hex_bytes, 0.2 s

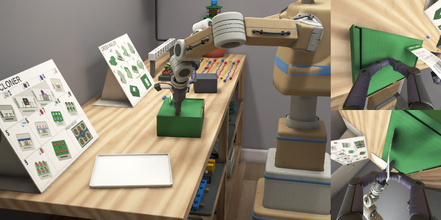R 53 441 1804, -38 58 -72, 82 57 3, 0, tips 0 -3 129, 0 9 130. L 41 519 1697, -5 82 58, -5 -58 81, 0, tips 0 13 146, 0 1 144. Base. Camera 1409, 0 29 96, 100 0 0

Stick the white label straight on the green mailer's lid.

78E7E282D998831696FFF8008008008008008008058327BA800800800FFF80080D7FA800800800800800800
